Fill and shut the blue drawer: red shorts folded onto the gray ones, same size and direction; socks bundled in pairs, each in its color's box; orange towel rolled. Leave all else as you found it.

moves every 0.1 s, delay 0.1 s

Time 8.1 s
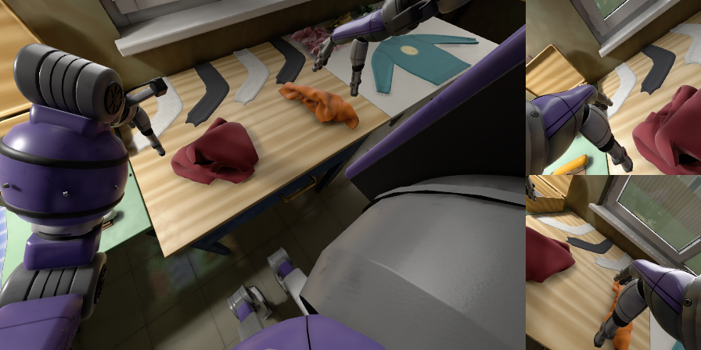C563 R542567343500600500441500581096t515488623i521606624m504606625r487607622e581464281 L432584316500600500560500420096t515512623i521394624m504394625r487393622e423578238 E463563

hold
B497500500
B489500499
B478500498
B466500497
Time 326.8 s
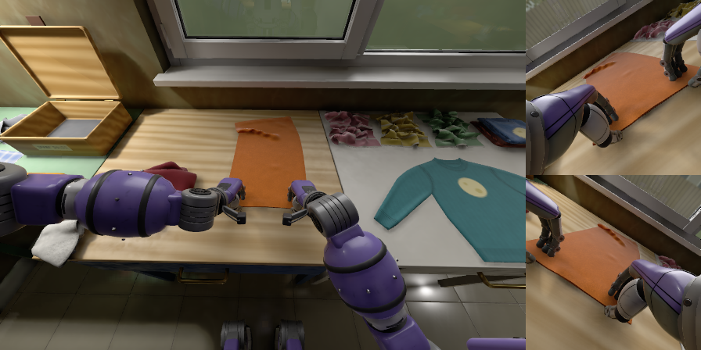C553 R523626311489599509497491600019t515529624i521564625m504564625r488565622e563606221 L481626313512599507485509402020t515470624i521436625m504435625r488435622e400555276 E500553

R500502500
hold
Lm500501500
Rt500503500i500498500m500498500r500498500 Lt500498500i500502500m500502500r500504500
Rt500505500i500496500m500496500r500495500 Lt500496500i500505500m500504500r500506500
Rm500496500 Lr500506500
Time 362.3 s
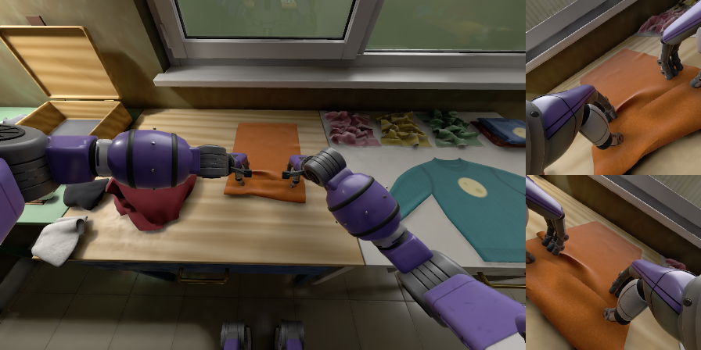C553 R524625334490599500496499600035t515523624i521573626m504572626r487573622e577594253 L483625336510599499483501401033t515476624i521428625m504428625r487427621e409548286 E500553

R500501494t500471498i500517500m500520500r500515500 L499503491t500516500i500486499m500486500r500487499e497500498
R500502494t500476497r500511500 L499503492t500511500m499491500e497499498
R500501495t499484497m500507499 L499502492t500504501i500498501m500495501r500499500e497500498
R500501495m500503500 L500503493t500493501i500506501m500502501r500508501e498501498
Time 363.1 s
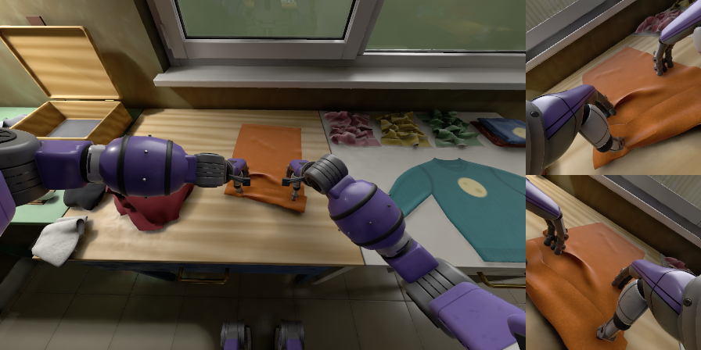C553 R524626329490599500496499600076t515499624i521589626m504592625r487588622e578595250 L482625331510599498483500401045t515480624i521423625m504418625r488421622e407548284 E500553

R500501496i500496500m500496500r500496500e505498499 L500502496t500497500m500504500r500505500
R500501497t500505500m500496500r500495500e504498500 L500502497t500500501i500501500m500504500r500505500
Rt500502500i500499500e501500499 L500502497t500502501r500504500
Rt500500499m500498500r500497500 Li500501500m500502500r500503500
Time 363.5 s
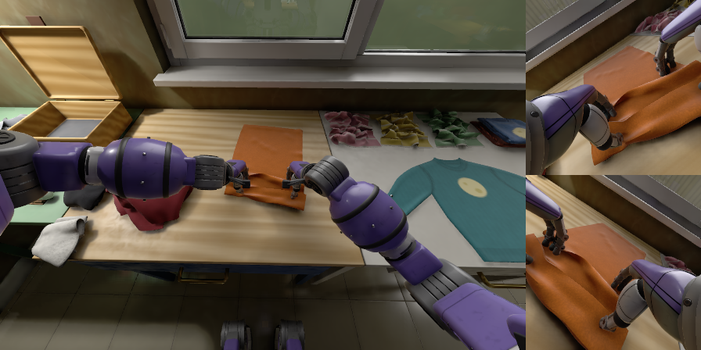C553 R524625328490599500496500600061t515509625i521584626m504587625r487583622e580595249 L482626329510599499483500401036t515475624i521425625m504422625r488427622e407548284 E500553

Rm500498500r500497500 Li500501500m500502500r500503500
Rr500497500
Rt500501500i500499500m500498500r500497500
Rm500498500 Lt500503500
R500500500501500500500 L500501499502500499500
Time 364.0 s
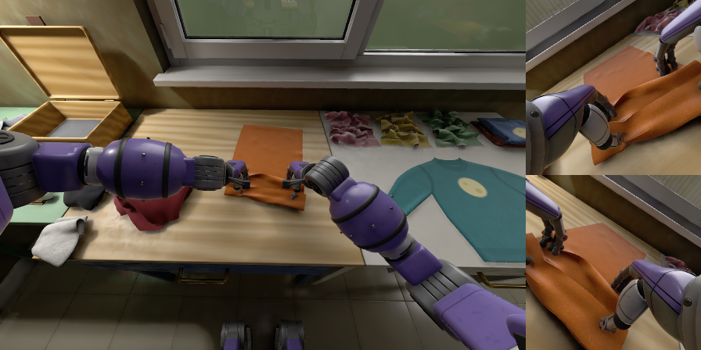C553 R524626328490599500496500600060t515509624i521584626m504584625r487579622e579595249 L482626329510599498483500401035t515475624i521426625m504424625r488430622e406548284 E500553

R500499499503500500500i500499500r500499500 L500500498504500499500
R500499499505500501500m500499500 L500500498505499499500t500503501
R500498499507501501500r500499500 L500499498507499499500
R500498499507501500500m500499500 L500499498508499499500
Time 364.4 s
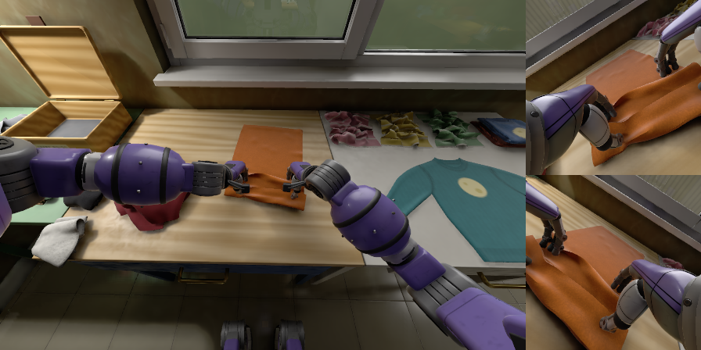C553 R524625327489599505496495600059t515509624i521583626m504583625r487578622e580595247 L482625329512599505484507402036t515476624i521426625m504424625r488430622e405550282 E500553

R499498499507501500500 L499499499508499499500t500507500i500498500r500493500
R499498499507500500500r500499500 L499499499508499499500t500512500i500493500m500496500r500491500
R500498498507500501500i500499500 L500499498508499499500t500513500r500491500
R500498498506501501500t500496500i500505500m500506500r500511500 L500500498507499499500t500511500
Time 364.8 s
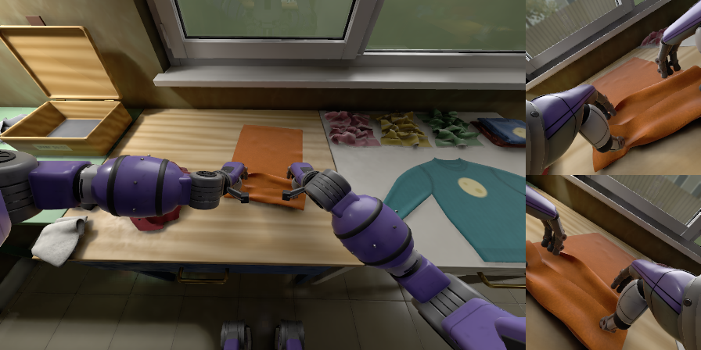C553 R523624327489598515497484599058t515509624i521583626m504582625r487577622e581596243 L482624329513598517485519403046t515483624i521422625m504422625r488423622e404553280 E500553

R500499498506501500500t500491500i500509500m500510500r500515500 L500501498507499498500t500508500
R500499498507501500500t500490500 L499501499508499498500e499507496
R500500497507501500500t500491500 L499501498508499499500
R500501497506501500500 L500502498507499499500t499504501
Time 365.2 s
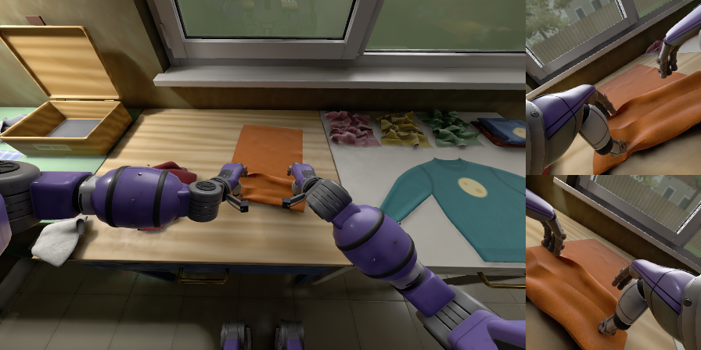C553 R524623326489596525499475597074t515502625i521591626m504591625r487591622e582598238 L482623329515595528487530405054t515489624i521419625m504420625r488419622e403556278 E500553

R500501496505500500500 L500503497506499499500
R500502494t500496499 L499504494504500500500t500503501
R500503492 L499504490502500500500t500503500
R499503490 L499504484
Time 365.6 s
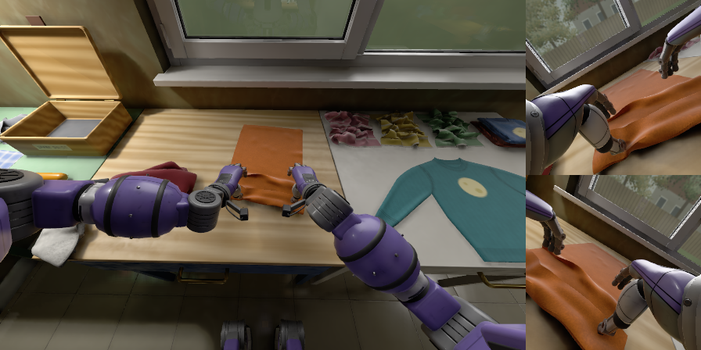C553 R523622325489595530499469595075t515502625i521591626m504592625r487592622e582598234 L482622327516592535488537408051t515486625i521419625m504420625r488419622e402559276 E500553

R499503487t500495499 L499504478
R499503483 L498504474e496505493
R499503482 L498504472t500507500
R499503486 L498503477t500508500
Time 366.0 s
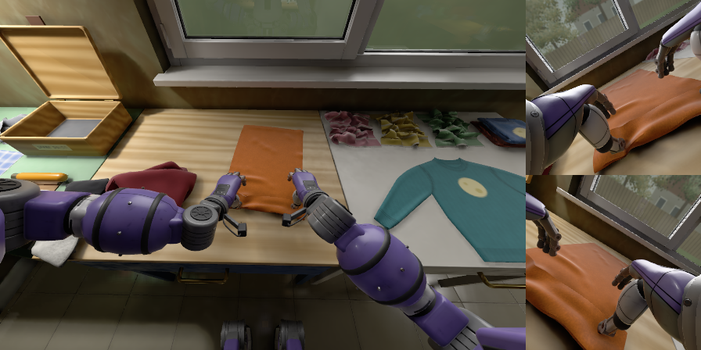C553 R523622319489595531499469595074t515502624i521591626m504592625r487592622e583599230 L481623318516592536488538408049t515484624i521419625m504420625r488419622e400561273 E500553

R500502489 L499503483t500509500
R500502494t500494499 L499503491
hold
Lt499508500
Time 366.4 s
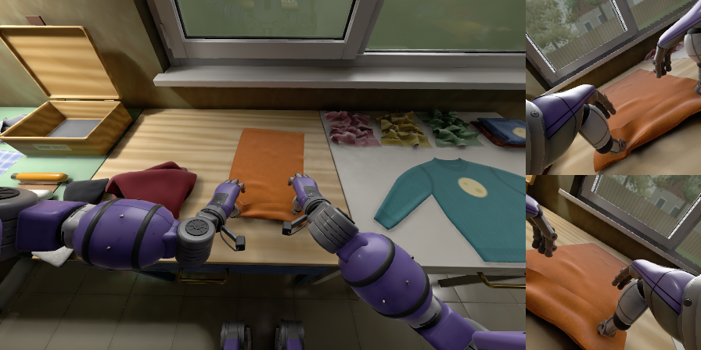C553 R523622315489595530499469595075t516501624i521591626m504592625r487592622e583599227 L481622312516592536488538408051t516486624i521419625m504420625r488419622e399562270 E500553

Rt499495500 Lt499508501
Rt499501500i500498500m500497500r500498500 Lt499512500i500497500m500497500r500497500
R499500499499501500500t499505500i500496500m500495500r500496500 L499501501497501501500t499516500i500494501m500493501r500493500
R498497499498502500500t500505500r500496500 L498498503495502501500t499517499i500495500
R498494500496502500500t500505501i500499500m500499500r500494500e497500509 L498495504494503501500t499515499m500496500
R498492499495502500500t500510501i500496500m500497500r500494500 L498493504492503502500t499510499
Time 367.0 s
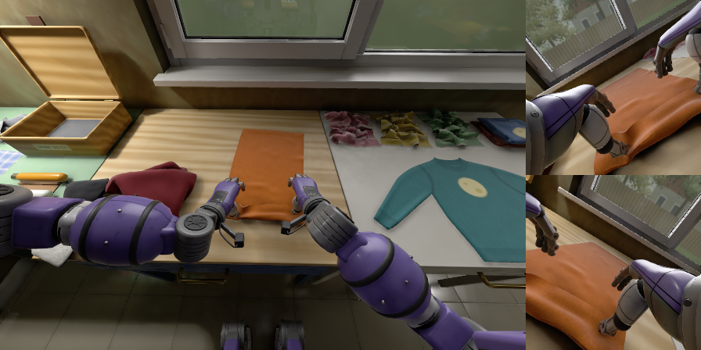C553 R522622315489595529500471596068t515504624i521588626m504588625r487588622e582599227 L481622313516593532487534407066t515495625i521414626m504414626r488413622e398560271 E500553

R499492496494501500500t500502500i501500500m500499500r500498500 L499492503491503502500t499504499
R499493493494500500500t500504500i500498500m500498500r500498500 L500493501492502502500t500496500
R499494493495499500500t500496500i500501500m500501500r500504500 L500494501493501501500t500491500e501487507
R499497494496499500500 L501496500495501501500t501491501
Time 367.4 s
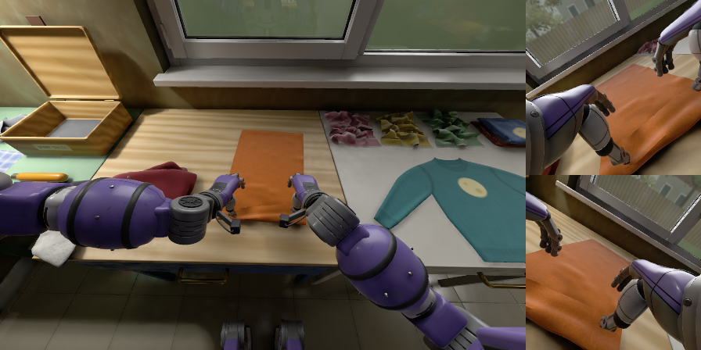C553 R522618313489597521502479598061t515510625i521587626m504586625r487584622e581599231 L480619313514597520482522404074t514503624i521414625m504413625r488413622e397555273 E500553

R500499497 L500498500497500501500
L500499500
hold
hold
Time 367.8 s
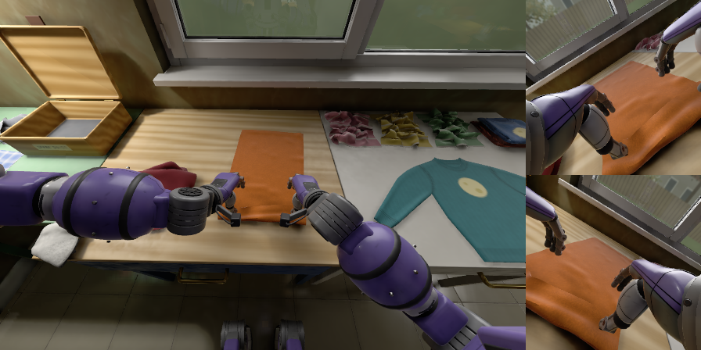C553 R522617311489598518501482598064t515507625i521587626m504587625r487587622e581599232 L480618313513598515482517403066t515494625i521414625m504413625r488413622e397552274 E500553

hold
R500500494498500500500t500503500i500496500m500495500r500495500 L499501494499500500500t500496500i500506500m500505500r500505500
R499501488496500500500 L499501488497501500500
R498501484495500499500i500496500m500495500r500495500 L499501484495501501500t500496500i500505500m500505500r500505500
R498502483494499499500t500503500i500496500m500496500r500496500 L498502482494501501500t500496500m500504500r500504500
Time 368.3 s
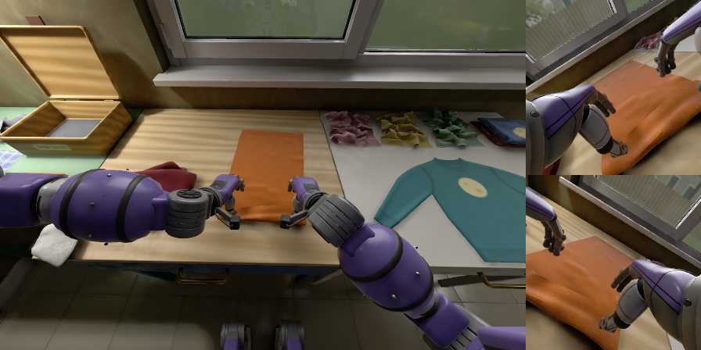C553 R521618308489598515501485599059t515509625i521584626m504583625r487584622e581599231 L480618310514598513481515403058t515491625i521418625m504417625r488416622e396552274 E500553

R499504485494499500500i500496500 L498504484494500501500t500496500
R499504488494499500500t500503500 L499504488494500502500t500499500i500501500m500501500
R499505493496500500500t500500499i500499500 L500505492496501501500t500494500i500505500m500502500
R499507497498500500500t500504500i500497500m500498500 L500507495t500499500i500501500m500501500e501500501
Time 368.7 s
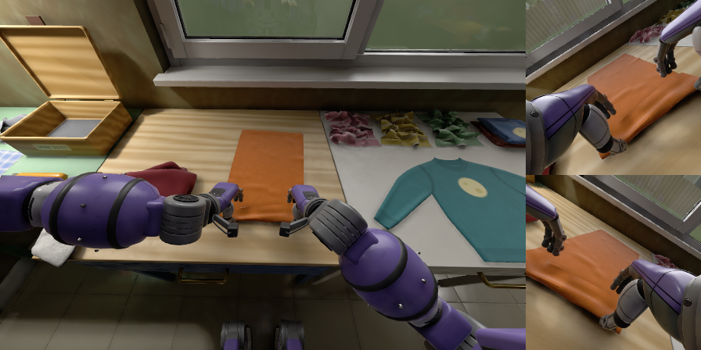C553 R521619302490599506500494600052t515512625i521579626m504579625r487580622e581599229 L479619303512599504481506402052t515487625i521420625m504420625r488420622e396552273 E500553

R500510498501500500500t500502500i500500499m499500500 L499511496501500500500
R500512498504500500500i500501500m500501500 L499512497504499499500m500499500
R500511499505500500500m500501500 L500511498505499499500
R500509499504501500500 L500509499
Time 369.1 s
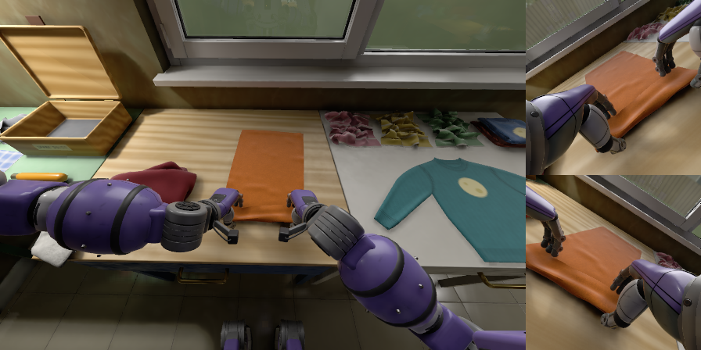C553 R521623300490599507500493600049t515515625i521579625m504579625r487580622e582600226 L479623302512599505481508402049t515486625i521421625m504421625r488420622e396554272 E500553

L500505500502500500500
R500502500501500500500
hold
L500501500
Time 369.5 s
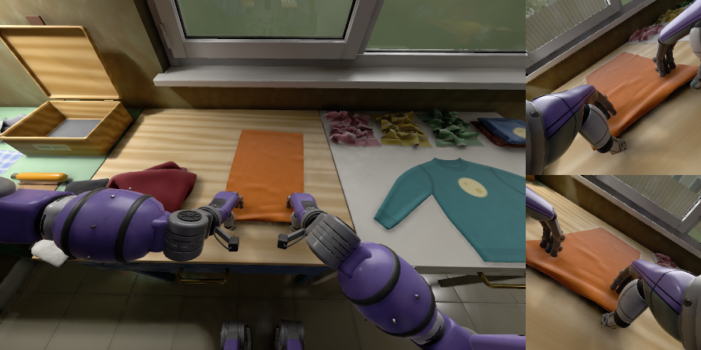C553 R521625300490599511501489599050t515515625i521580626m504579625r487580622e582600223 L479625302512599509481511403050t515486625i521421625m504421625r488420622e396556271 E500553

Rt500503500i500497500m500497500r500497500 Lt500497499i500502500m500503500r500503500
R500500501t500505500i500495500m500495500r500495500 L500501502t500495500i500505500m500505500r500505500
R500500502t500505500i500495500m500495500r500495500 L500501504t500495500r500505500
R500500503t500505500i500494500m500495500r500494500 L500500504t500496500i500504500m500505500r500505500
R500500504501500500500t500505500i500494500m500495500r500494500e502498503 L500500504t499496500i500504500m500505500r500505500
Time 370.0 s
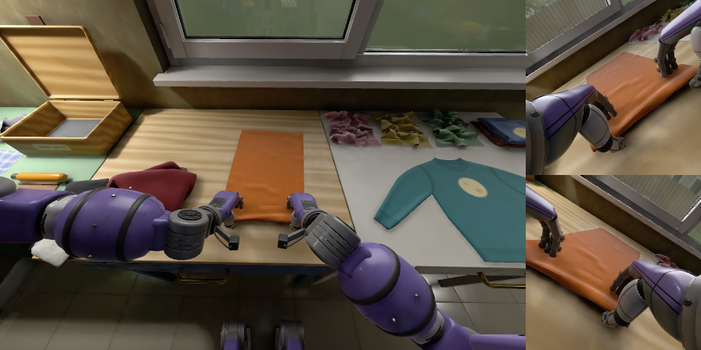C553 R521625301490599512501488599042t515519625i521575626m504575625r487575622e582600224 L479626302512599509481511402042t516482624i521425625m504425625r488424622e396556272 E500553

R500500504t500505500i500494500m500495500r500494500 L501500504501500499500t499496500i500504500m500505500r500505500
R500500504501500500500t500505500i500494500m500495500r500494500 L501500504t500496500i500504500m500504500r500505500
R500500504t500505500i500494500m500495500r500494500 L500500504501500500500t500496500i500504500m500504500r500505500
R501500504502500500500t500505500i500494500m500495500r500494500 L500500504502500500500t500496500i500504500m500504500r500505500
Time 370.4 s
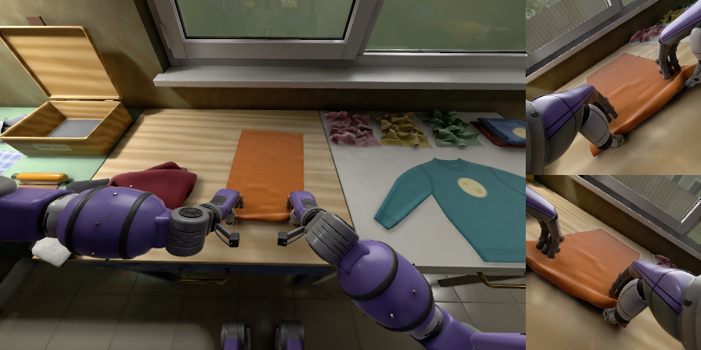C553 R521625303490599513500487599029t515524625i521568626m504569625r487568622e582599225 L479626304513599510481512403032t515477624i521430625m504431625r488431622e397556272 E500553

R501500504t500506500i500494500m500495500r500494500 L500500504502499500500t500496500i500504500m500504500r500505500
R501500503502501500500t499506500i500493500m500495500r500494499 L500500504502499499500t500495500i500504500m500504501r500505500
R500500503t499506500i500493500m500495500r500494499 L500500504t500495500i500504500m500504501r500505500
R500500503t499506500i500493500m500495500r500494500 L500500503t500495500i500504500m500504500r500505500
